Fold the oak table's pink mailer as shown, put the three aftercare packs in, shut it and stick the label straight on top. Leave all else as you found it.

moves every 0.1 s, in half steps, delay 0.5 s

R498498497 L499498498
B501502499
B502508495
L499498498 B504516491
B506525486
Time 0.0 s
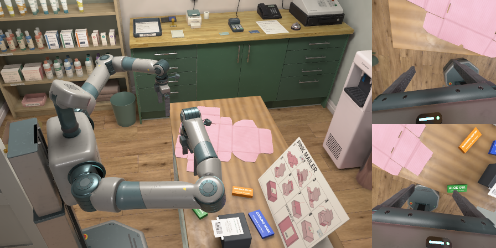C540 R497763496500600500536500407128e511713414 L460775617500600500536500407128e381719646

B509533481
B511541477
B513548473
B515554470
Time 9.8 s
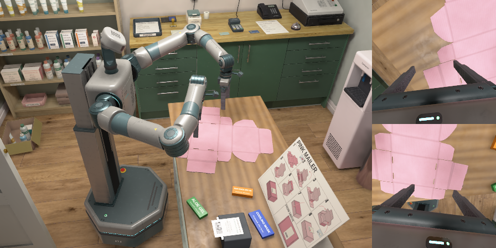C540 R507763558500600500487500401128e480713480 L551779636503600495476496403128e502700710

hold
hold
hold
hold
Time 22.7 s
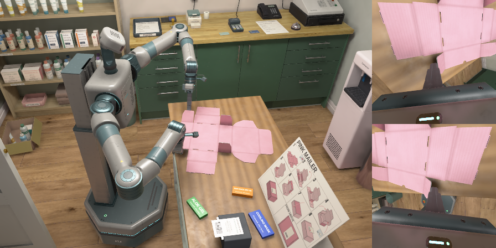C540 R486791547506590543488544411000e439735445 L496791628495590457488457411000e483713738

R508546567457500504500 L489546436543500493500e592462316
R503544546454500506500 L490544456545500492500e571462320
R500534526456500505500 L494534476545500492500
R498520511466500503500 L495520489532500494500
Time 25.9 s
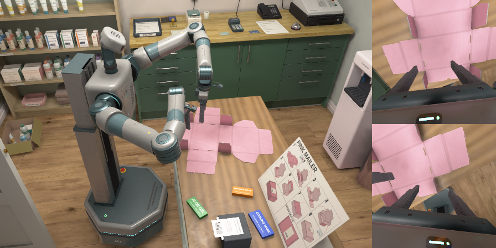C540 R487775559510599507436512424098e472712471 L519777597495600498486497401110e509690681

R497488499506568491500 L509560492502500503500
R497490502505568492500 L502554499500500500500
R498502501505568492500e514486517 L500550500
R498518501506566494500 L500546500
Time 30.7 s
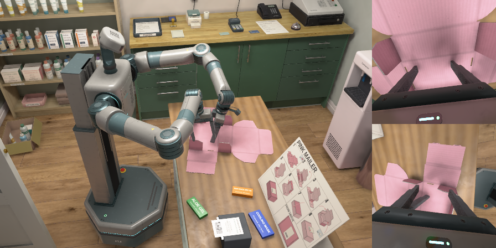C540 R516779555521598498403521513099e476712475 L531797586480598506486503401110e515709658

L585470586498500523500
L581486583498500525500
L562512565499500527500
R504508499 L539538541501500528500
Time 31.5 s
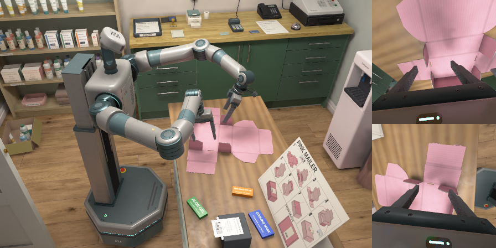C540 R516779555522598498403522513098e476712475 L551778606461592505486500401110e515707662

L496548501
hold
hold
L497502502
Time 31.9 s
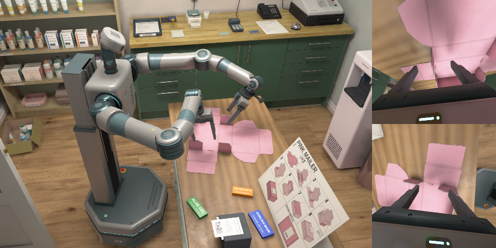C540 R516779554522598498403522513098e476712475 L553788608448585507487500401110e516720651

hold
hold
hold
hold
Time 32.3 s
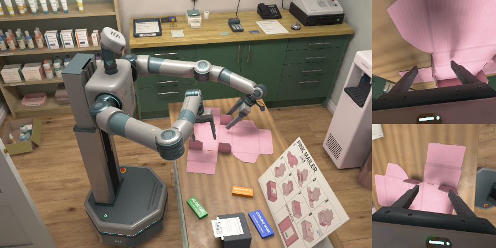C540 R516779554522598498403522513098e476712475 L552793608443582508487501401110e515728642

hold
L496500505
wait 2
L497500502
hold
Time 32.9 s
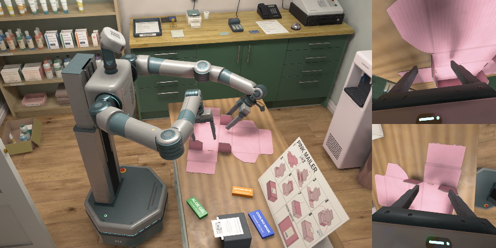C540 R516779554522598498403522513098e476712475 L552793608444582508487501401110e515728642

hold
L497500502498502501460
L497500502499502503460
L496500501499502503460
L496500501498500501460
L495498503500500500460
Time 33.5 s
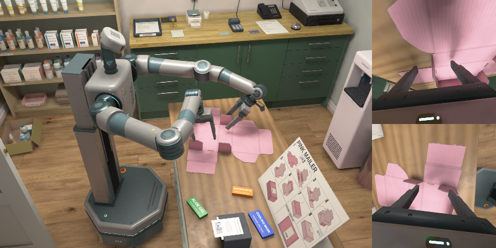C540 R516779554522598498403522513098e476712475 L552793608444582508487501401110e516728643

L496498505499500498471
Re502510499 L496496505499500491500e506474534
L492494503498500482500
L491490504497500473500
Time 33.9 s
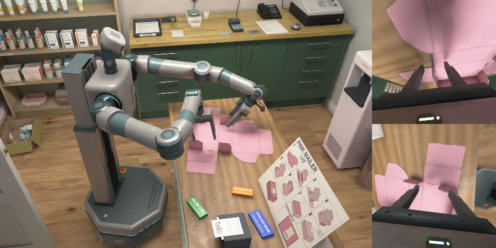C540 R516779554522598498403522513098e476712475 L552793608443582508486500401040e515729641

L488490503495500467500
L486488504494502461500
L483486504493502457500
L482486505493502452500
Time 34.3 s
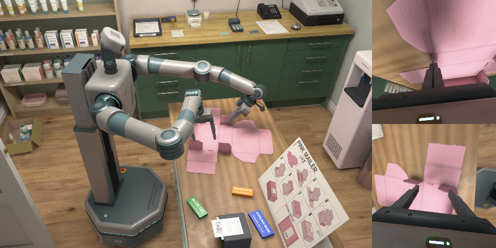C540 R516779554522598498403522513098e476712475 L552793608445583508486500401002e516725647

L481488503493502452500
L479488504493502452500e477438582
L479490504493502452500
L479492504493502452500
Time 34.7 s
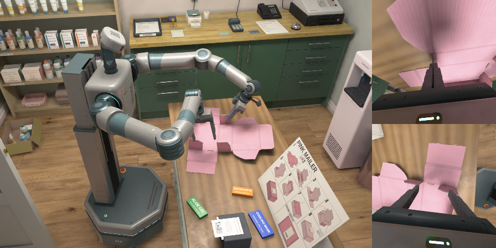C540 R516779555522598498403522513098e476713475 L551791608461592506486500401002e516713665

L479494504493502452500
L479496504494502454500
L479496504494502454500
L477498505495500453500e483466521
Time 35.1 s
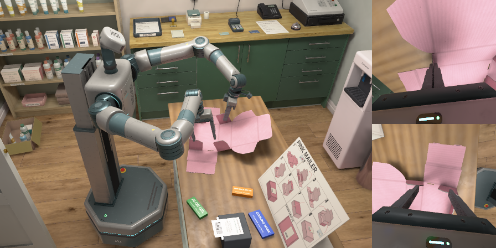C540 R516779555522598498403522513098e476713475 L548789609491600501486500401002e513703680

L477500505495500453500e487472513
L477502505495500453500e493482504
L479504504495502456500e500498500
L479504504495502456500e506512491
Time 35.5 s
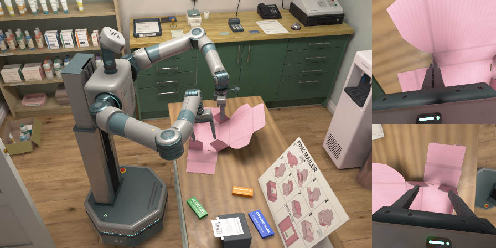C540 R516779555522597498403522513098e476713475 L545788609516599498486500401002e508695689

L479506504495500456500e513526484
L479508504495500456500e519538474
L479510504495500456500e524548463
L481510503495500456500
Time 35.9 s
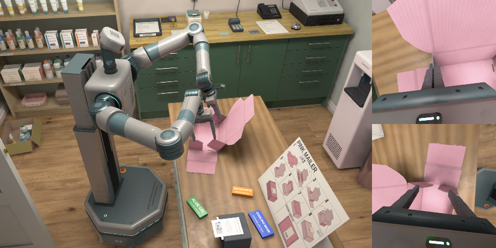C540 R516779555522597498403522513098e476713475 L541787610543590494486500401002e507692691

L485508503496500464500
L491506501499500479500
hold
hold
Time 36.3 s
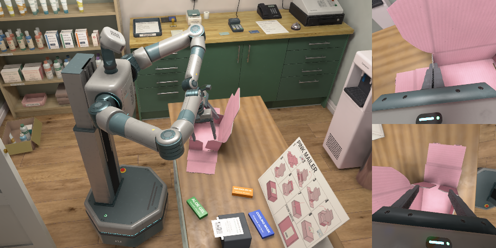C540 R517779554522597498403522513098e476713475 L537788610568573490486500401002e509697688

hold
R502508499499500498490
R501516502501500509500
R506526501503502522500
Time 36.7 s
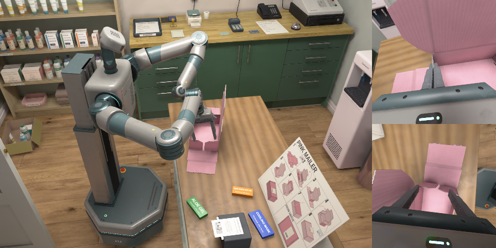C540 R517779555522597498403522513098e476713475 L535789611579561489486500401002e512703683

R499530503505500533500e516518518
R499532503505500537500e519518521
R498528504505500526500e513520513
Re509514511
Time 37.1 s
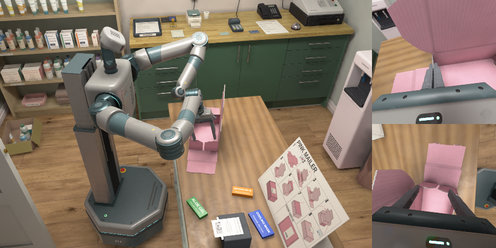C540 R517779555522598498403522513087e476713475 L535789611579560489486500401002e512703683

hold
R497520499499500503500
hold
hold
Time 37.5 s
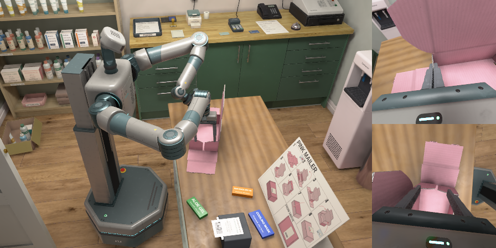C540 R517782555503600500401503513087e479714478 L535789611579560489486500401002e512703683

L500500500500500500500
hold
hold
hold
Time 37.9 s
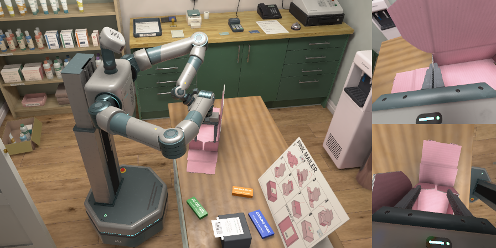C540 R517782555502600500401502513087e479714478 L535789611579560489486500401002e512704683

R498520501501500504487 L500500500500500500522
L498502501501500502500
L491510504504500514500
L479520509506500527500
L469526511506498539500e488472525
L463530512507498543500e487472528
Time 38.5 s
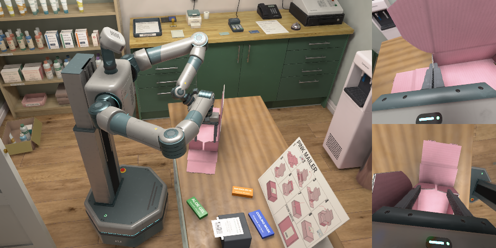C540 R517782555502600500401502513087e479714478 L535789611579560489486500401002e512704683

L462530511505498544500e487472528
L462528511506500542500e489480527
L473520506502500529500e492486517
L483510504e496492512
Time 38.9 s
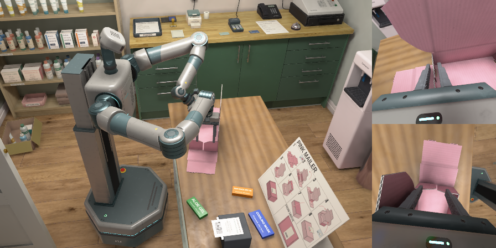C540 R518782555502600500401502514075e479714479 L533791611574567490486501401024e511702685

L494504502500500507500
hold
hold
hold
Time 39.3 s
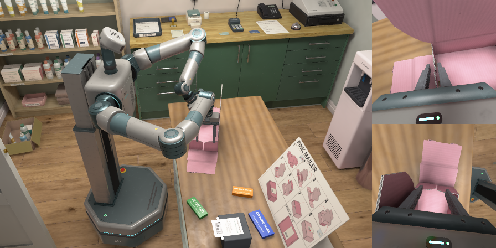C540 R518782555502600500401502514075e479714478 L527796613555583493486501401024e509698689

L501498497500500500476
L501500497
L501502497
R494520499 L499506503
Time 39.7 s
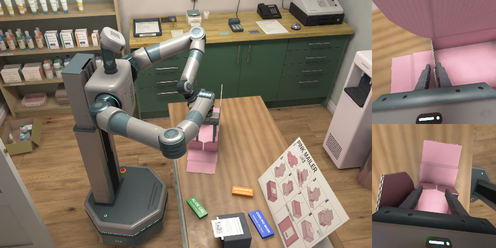C540 R518782555502600500401502514075e479714479 L526797613552585493486500401024e509698690

L499506503500500500500
hold
hold
R495518508499500506460
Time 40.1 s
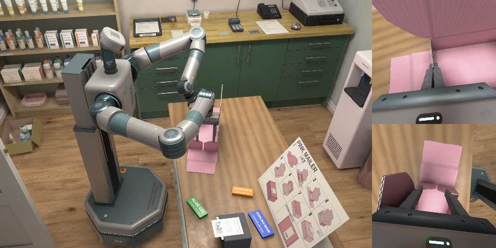C540 R518782555502600501401502513074e479714479 L526797612552585493486500401002e509698689

R497516514499500506460
R498516523499500506460
R488508525500498507464
R484476513502490506500
R486442490501480504500
R488436460501462502500
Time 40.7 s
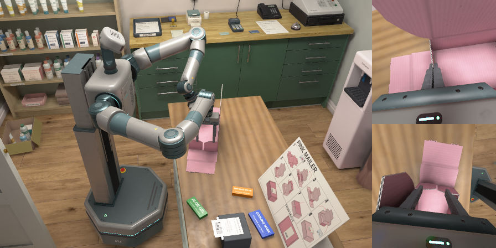C540 R519782555503600500401503514046e480714479 L526797612552585493487500401002e509698689

R485456441499446503500
R483484430499434503500
R484496424498430501500
R483500423500430500500
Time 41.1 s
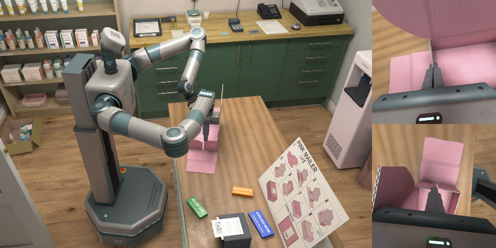C540 R517780557501600500400501510000e480713480 L526797613552585493486500401002e509698689

R483500423500430500500e449510445
R481504424500430500500
R482506426500428500500
R483512427498428501500
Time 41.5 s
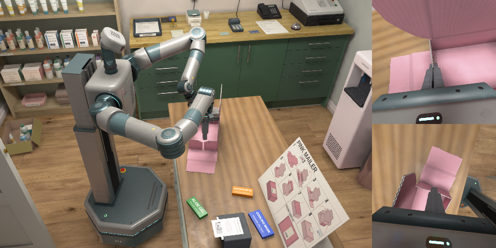C540 R516775548500600500402500482000e474713473 L526797613552585493486500401002e509698689

R486518428498428501500
R487524429498430501500
R488528431499430498500
R488534431499430498500
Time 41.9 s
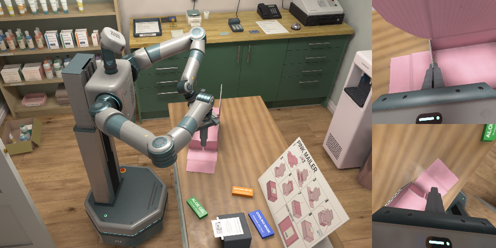C540 R513775536500600501416500446000e466715464 L526797613552585493486500401002e509698689

R489542436499430498500
R490562444500440500500e460532471
R492576458500452500500
R494562473498470501500
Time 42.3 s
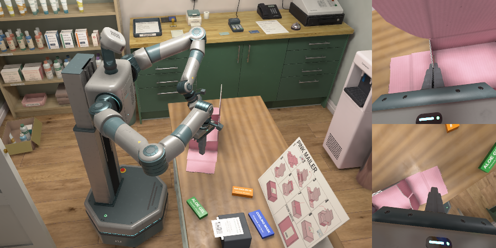C540 R511778524499600500444500417000e458719457 L526797613553585493486500401002e509698689

R497536488
L499506503
hold
hold
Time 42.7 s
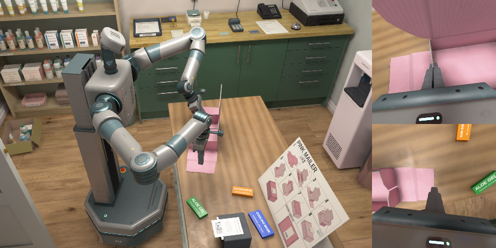C540 R510786514500600501478501403000e451724451 L526797613553585493486500401002e509698689

hold
hold
hold
R498498504
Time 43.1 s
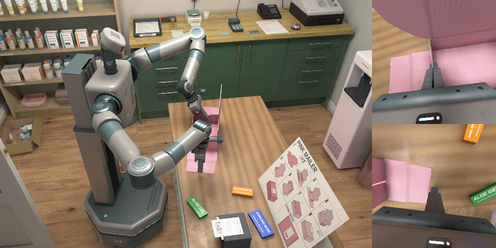C540 R509792511499600500487500401000e450726451 L526797613552585493486500401002e509698689

R496498505
hold
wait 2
R497524502502502499500
R496548505
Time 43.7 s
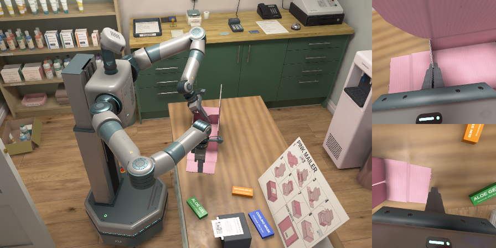C540 R509792511499600500487500401000e450726451 L526797613553585493486500401002e509698689

R495554503
R499540506499502498500
R501520516
R503508527
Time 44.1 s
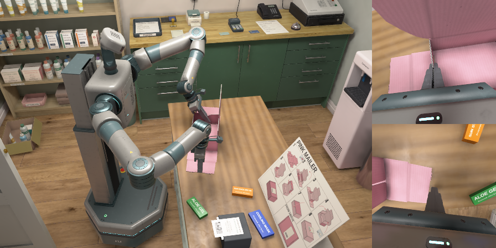C540 R509793511500600500487500401000e450726451 L526797613553585493486500401002e509698689

R501502528
R501502521504500499500
R500496514513500498500
R500490514526500495500
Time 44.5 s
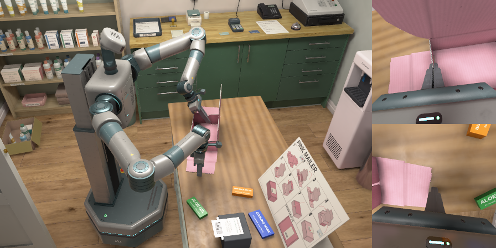C540 R509800512500600500486500401000e450730451 L526797612553585493486500401002e509698689

R499478517539500494500
R500464519545500492500
R502452525549500492500
R505448533552498492500e445504474
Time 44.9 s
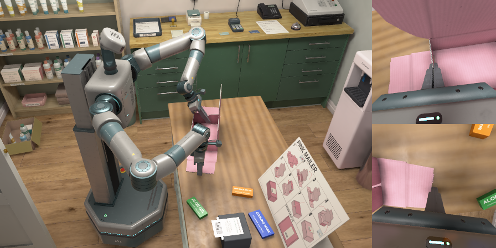C540 R509800514500600501485501401000e451730451 L526797613553585493486500401002e509698689

R506450546554498491500
R508458557551500490500
R508476564545500492500
R509490561534500494500
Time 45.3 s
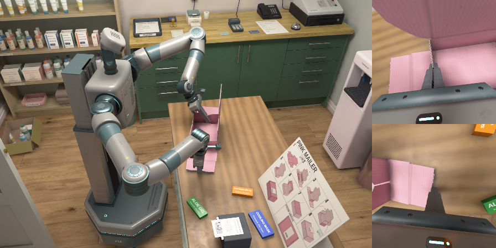C540 R509796515503598521485522403000e441732446 L526797613553585493486500401002e509698690

R506496542524500496500
hold
hold
hold
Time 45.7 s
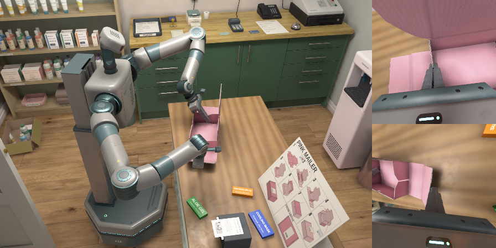C540 R510789523507587549488550414000e435733443 L526797613553585493486500401002e509698690

hold
R501480521515500497540
R505464540530500495540
R508462567534500494540
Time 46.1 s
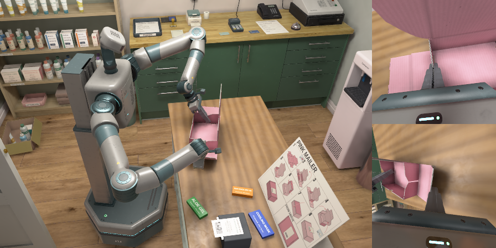C540 R511789527508583556488556418000e434735443 L526797613553585493486500401002e509698690

R510474589531500496526
R513486604519500497500e544516519
R514492606e557508525
R513488601496506493500
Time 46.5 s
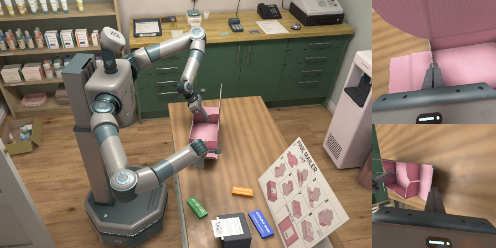C540 R511787529509579561489561422030e433736443 L526797613553585493486500401002e509698690

R514482594485514488500
R514482579474520481500
R514484565467522479500
R515490548463520476500
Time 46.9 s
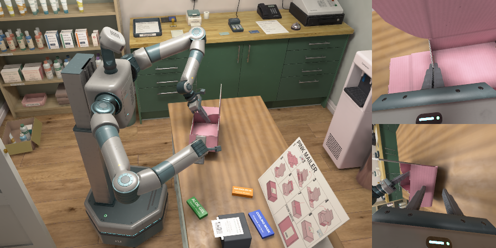C540 R513784543511570571490572431056e437739445 L526797613553585493486500401002e509698690

R516496540461518477500
R517502527459518477500
R519508518459516477500
R520512509458516475500
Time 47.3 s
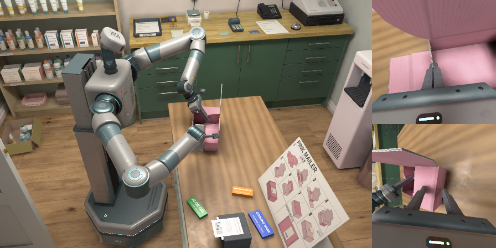C540 R515781556525577559489563423055e446734449 L526797613553584493487500401002e509698689

R522518505458514475500
R524522501456514474500
R527526497456512474500e575492568
R526530492457510471500e570500571
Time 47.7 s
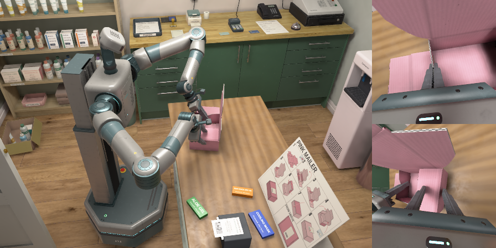C540 R517781560538583541488548413056e457728456 L526797613553584493487500401002e509698689

R532538486459510470500
R535548480458510468500
R533554474458508472500
R531556470467506479500
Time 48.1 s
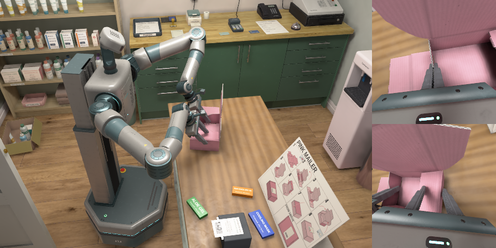C540 R519783561552583518488529405056e468725465 L526797613554584494488500401002e509698689

R531560470477504486500
R522548476
R512530482492502498500
hold
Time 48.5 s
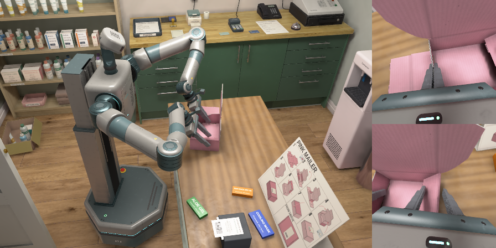C540 R524789559566575499487510401056e478728476 L526797613554584494488500401002e509698688

hold
hold
hold
R501500497500500500460
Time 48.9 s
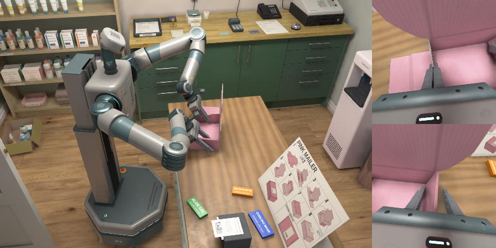C540 R528796556570570492486502401056e480733478 L526796613554584494488500401002e509698689

R502500499500500500460
R502500499500500500460
R501498497499502498476
hold
